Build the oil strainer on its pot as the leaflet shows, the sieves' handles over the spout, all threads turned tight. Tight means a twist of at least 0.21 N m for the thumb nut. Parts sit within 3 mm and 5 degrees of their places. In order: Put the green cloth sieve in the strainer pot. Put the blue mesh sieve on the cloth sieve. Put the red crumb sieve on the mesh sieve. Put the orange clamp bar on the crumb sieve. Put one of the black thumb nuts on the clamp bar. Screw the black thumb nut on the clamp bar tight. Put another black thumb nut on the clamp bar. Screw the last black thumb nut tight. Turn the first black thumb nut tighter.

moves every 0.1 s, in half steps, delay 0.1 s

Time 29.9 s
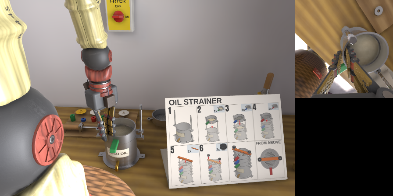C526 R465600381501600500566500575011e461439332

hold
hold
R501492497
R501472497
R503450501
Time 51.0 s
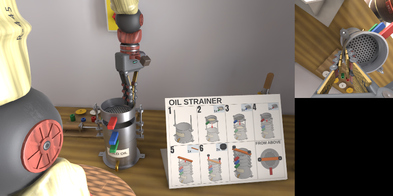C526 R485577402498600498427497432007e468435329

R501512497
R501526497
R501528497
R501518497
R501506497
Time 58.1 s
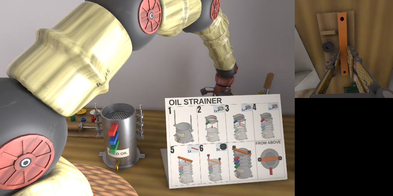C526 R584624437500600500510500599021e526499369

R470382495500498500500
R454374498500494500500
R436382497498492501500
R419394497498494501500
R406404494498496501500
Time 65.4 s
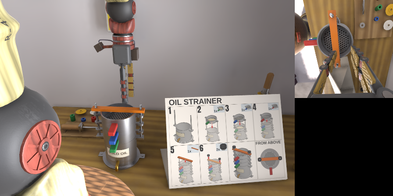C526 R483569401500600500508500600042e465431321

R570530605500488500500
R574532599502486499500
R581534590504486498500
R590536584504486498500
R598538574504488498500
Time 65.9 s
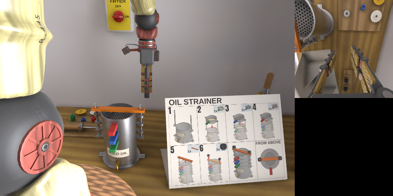C526 R502578427500600499497501600042e476443346

R606540562502490499500
R615542541502490499500
R623542524504492498500
R625540504504494498500
R625536488502494499500
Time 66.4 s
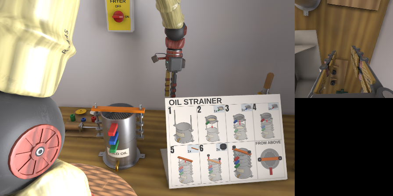C526 R531590440499600499489501599042e491459361

R624534476501494497500
R623536468501496497500
R618540461501496497500
R614546456
R600562458501504497500
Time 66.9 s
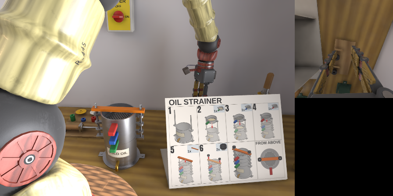C526 R563600433499600499485501599042e509471363

R580574464501508497500
R546570476501506497500
R520554490
R501528497501502497500
R497508497
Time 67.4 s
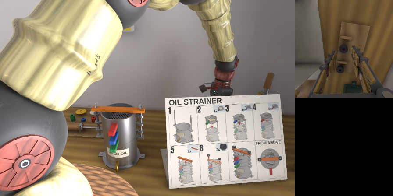C526 R578617427499600500488500599042e522484363

hold
hold
hold
hold
R496496500
R494496500
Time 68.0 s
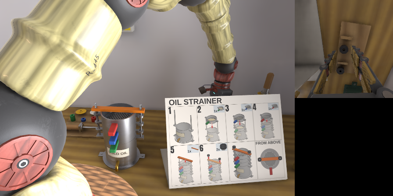C526 R578618427500600500489500599042e522485363

hold
hold
hold
R497514497
R497530497500498500500
R497536497
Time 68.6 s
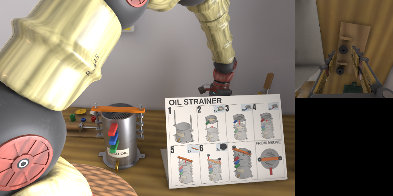C526 R577618427500600500489500599042e522485364

R500526500
R497514499
hold
hold
hold
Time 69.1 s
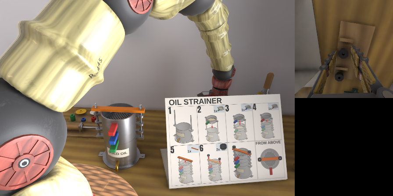C526 R577625427500600500488500599042e523489365

R499496498500500500460
R499496498500500500460
R497496499500500500460
hold
R497496497500500500460
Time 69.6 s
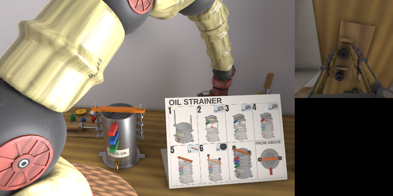C526 R577625427500600500488500599037e523489365

hold
hold
hold
hold
hold
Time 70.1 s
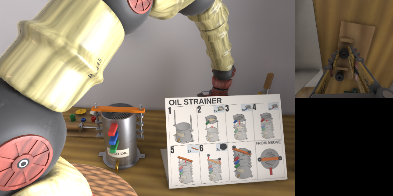C526 R577625427500600500488500599027e523489365

R497492499
R494468500502498499500
R484438504502490499500
R461412514500458500500
R431406522498426501500
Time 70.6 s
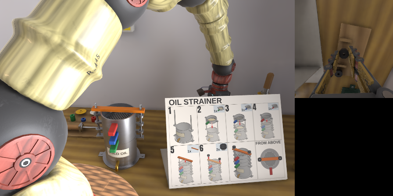C526 R575618428500600501482499598027e521485364

R415414529498402501500
R408426530498392501500
R408434528498388501500
R406434524498388501500
R404434519498388501500
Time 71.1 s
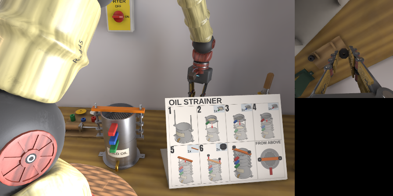C526 R556600434501600500417500556027e507469363

R403434513499388503500
R401434503499388503500
R402434494499388503500
R405434479500388500500
R407432465498388501500
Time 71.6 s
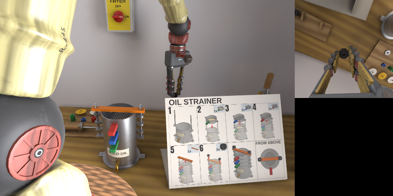C526 R531583437501600500408501460027e492456358

R413430448498388501500
R421430436499388503500
R432434420499388503500
R438436409496388502500
R445442400496388502500
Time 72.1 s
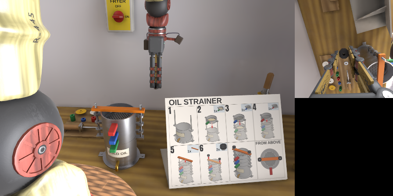C526 R508565422501600501495501400027e477440340

R448448392496388502500
R452460386496392502500
R457472388498404501500
R468500409498434501500
R480524437496464502500
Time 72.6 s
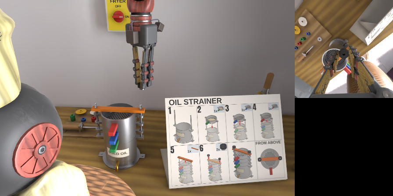C526 R495555395501600502577500436027e467428313

R491534469496486502500
R498526490e504500514
R501510497e503498512
Re502498506
R501496493
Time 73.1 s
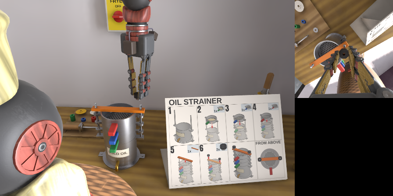C526 R493561389500600500583500444027e466428311

hold
hold
hold
R502498499
R504498498
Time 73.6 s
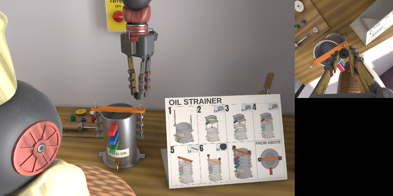C526 R493561389500600500582500443027e466428310

hold
hold
hold
R503504501
R506510504
R507514506
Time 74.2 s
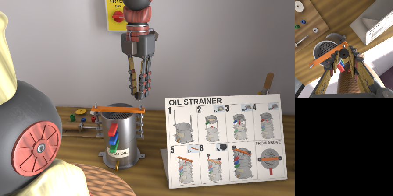C526 R493562389500600500582500443027e466428311

R507516506
R506514504
R503512501
R501510497
R500510496
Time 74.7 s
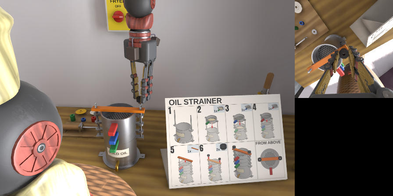C526 R495566391500600500582500443027e468429315

R501508497
R501506497
hold
hold
hold
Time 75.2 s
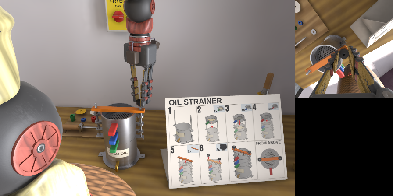C526 R495569391500600500582500443027e468430316

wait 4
R500502496
R500506496500502500500
R500510496500508500500
R501508497500518500500
R501504497500558500500
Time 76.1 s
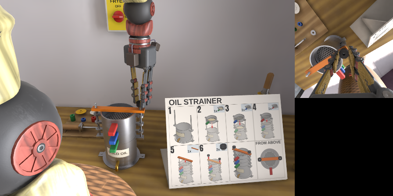C526 R495570391500600500581500442027e468430317

R502500495500598500500
R502500495500620500500
R502500495500624500500
R502500495500624500500
R502500495500624500500
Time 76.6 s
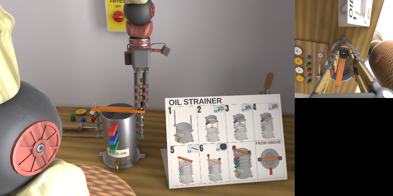C526 R495571391500600500502500400027e468431317

R502500495500624500500
R504500494500624500500
R504500494500626500500
R504500494500626500500
R504500494500624500500
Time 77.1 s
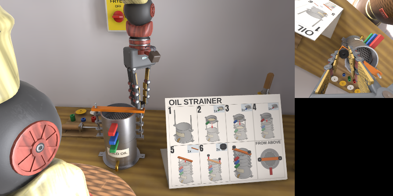C526 R494571391500600500417500444027e468431317

R503500492500624500500
R501500493500624500500
R501500493499626498500
R501500493499626498500
R501500493500624500500
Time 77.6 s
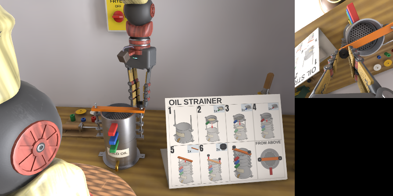C526 R494571391500600500413500549027e468431317

R501500493500624500500
R501500493499624498500
R501500493499626498500
R501500493500626500500
R501500493500624500500
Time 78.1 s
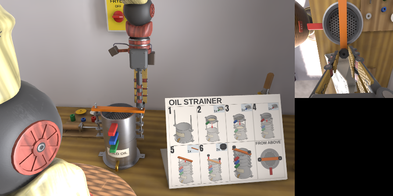C526 R494571391500600500517500599027e468431317

R501500493500624500500
R500500494500624500500
R500500496500624500500
R500500496500624500500
R500500496500618500500
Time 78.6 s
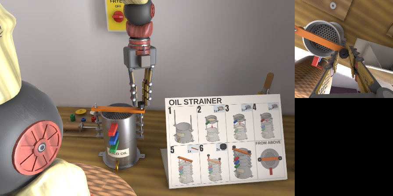C526 R494571391500600500596500529027e468431317

R500500496500576500500
R500500496500530500500
hold
hold
R501498497
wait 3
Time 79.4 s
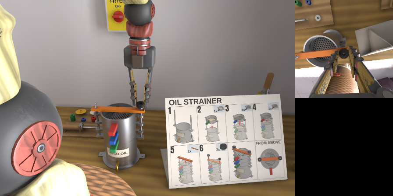C526 R494571391500600500599500485027e468431318

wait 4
R501498497500500500510
hold
R500500496500498500500
R500500496500492500500
R500500496500480500500
R500498496500442500500
R501496497500402500500
R501496497500380500500
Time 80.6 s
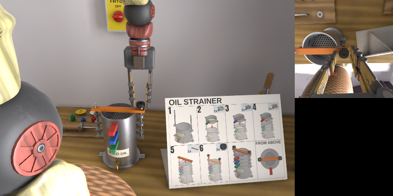C526 R494571390500600500600500504037e469431318

R501498497500376500500
R500498496500376500500
R500498496500376500500
R501496497500376500500
R501496497500376500500
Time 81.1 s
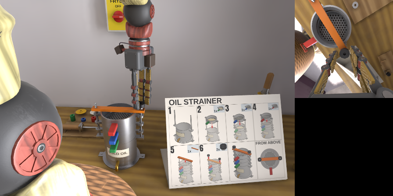C526 R494571390500600500552500585037e468431317

R501498497500376500500
R503498497498376501500
R503498497498376501500
R502498499500376500500
R502498499500376500500
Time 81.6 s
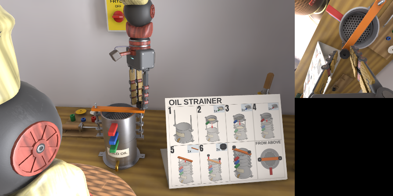C526 R495571390500600500438500578037e469431318

R501496497500374500500
R501496497500374500500
R501498497500376500500
R501498497500376500500
R500498500500376500500
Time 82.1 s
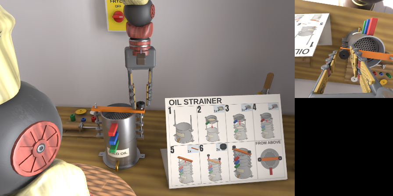C526 R495571390500600500401500489037e469431318

R500498500500376500500
R501498497500376500500
R501498497500376500500
R501496497500376500500
R499496498500376500500
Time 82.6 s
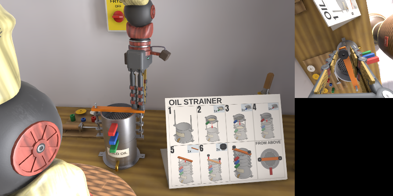C526 R495572390500600500476500403037e469431318

R499498498500374500500
R501498497500374500500
R501498497500384500500
R501496497500426500500
R501496497500470500500
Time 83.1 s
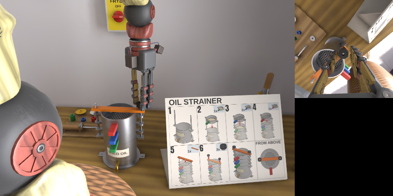C526 R495572390500600500575500434037e469431318

hold
R501498497
hold
hold
R499498498500502500484
R499496498500504500500
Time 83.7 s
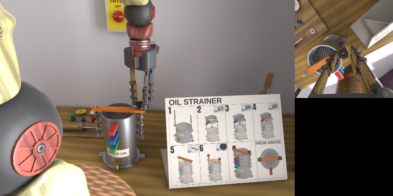C526 R495572390500600500583500445037e469431318

R501496497500508500500
R501496497500518500500
R501498497500556500500
R503498497502598499500
R505498496502620499500
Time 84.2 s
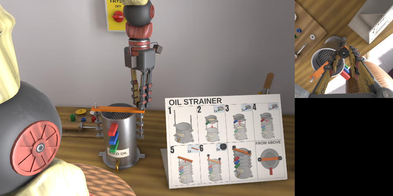C526 R494572391500600500572500430028e469431318

R505498496500626500492
R504498494500626500500
R504498494500626500500
R503498492500626500500
R501498493500626500500
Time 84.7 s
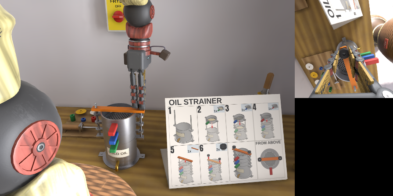C526 R494572391500600501471501404027e469431318

R501498493500624500500
R501498493500624500500
R501498493500626500500
R501498493500626500500
R501498493498626501500
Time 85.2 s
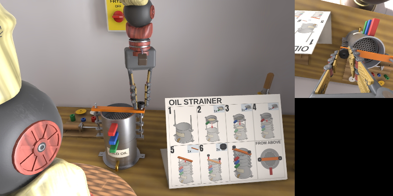C526 R495572391500600501400500495027e468431318

R501498493500626500500
R500498494500626500500
R500498494500624500500
R500498496501624502500
R500498496501626502500
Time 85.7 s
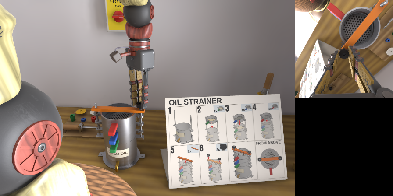C526 R495572391501600500451500587027e468431318

R500498496500626500500
R500498496500626500500
R500498496500626500504
R502498495500624500500
R502498495502624499500
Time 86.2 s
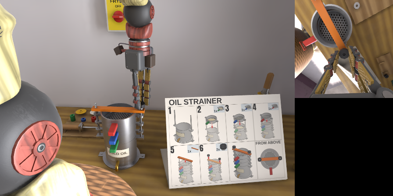C526 R494572391500600500557500582027e469431318

R502498495502626499500
R502498495502626499500
R502498495500616500500
R502498495500576500500
hold
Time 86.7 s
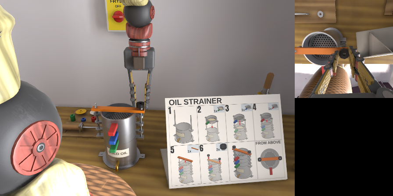C526 R494572391500600500600500490027e469431318

hold
hold
R501498497500500500500
hold
hold
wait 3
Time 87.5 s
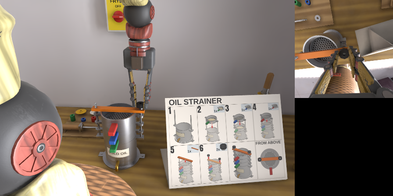C526 R494572391500600500599500484027e469431318

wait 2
R503498497500498500510
R502498495500496500500
R502498495500492500500
R502498495499482498500
R503496497500444500500
R502496499500402500500
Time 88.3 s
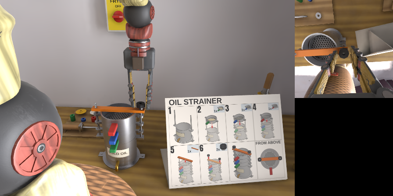C526 R494572390500600500600500495037e469431318

R502496499500380500500
R499496498500376500500
R501498497498376501500
R501498497498376501500
R501498497500376500500
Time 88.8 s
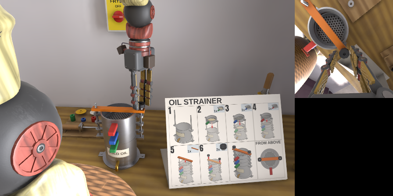C526 R495572390500600500553500585037e469431318

R501496497500374500500
R501496497500374500500
R501496497500376500500
R501498497500376500500
R501498497500376500500
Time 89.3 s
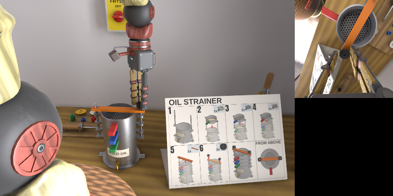C526 R495572390500600500447500585037e469431318

R501498497498376501500
R501496497498376501500
R501496497500376500500
R501498497500376500500
R501498497500376500500
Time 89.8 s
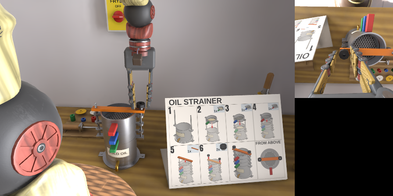C526 R495572390500600500400500490037e469431318

R499498498500374500500
R500496500500374500500
R501496497500376500500
R501496497500376500500
R501498497500376500500
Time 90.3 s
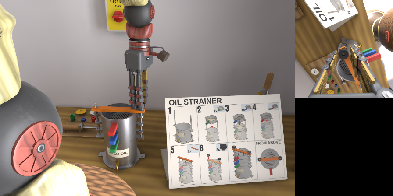C526 R495572390500600500465500406037e469431318

R501498497500376500500
R501498497500376500500
R501496497500376500500
R499496498500384500500
R499498498500424500500
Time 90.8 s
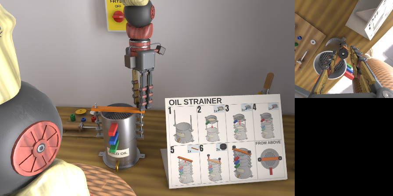C526 R495572390500600500568500427037e469431318

R501498497
hold
R501496497500500500500
R501496497500500500483
R501498497500502500500
R502498499500504500500
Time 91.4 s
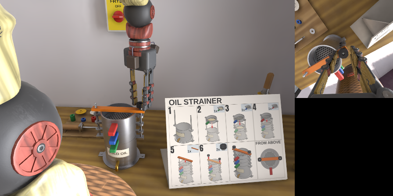C526 R495572390500600500583500445037e469431318

R500498500500508500500
R500496500500518500500
R501496497500556500500
R501498497500598500500
R503496497502620499500
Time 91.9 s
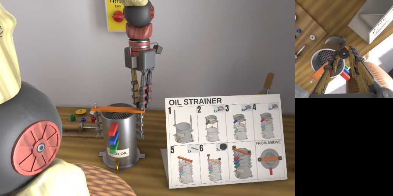C526 R494572391500600500564500424028e469431318

R503496497502626499500
R503496497500626500500
R503496497500626500504
R502496495502624499500
R502496495502624499500
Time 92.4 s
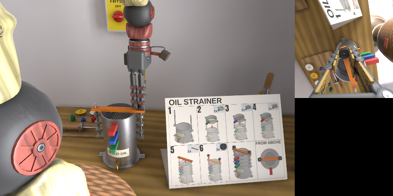C526 R494572391500600500460500409027e469431318

R502496495500624500500
R502498495500626500500
R502496495500626500500
R502496495500626500500
R502496495500624500500
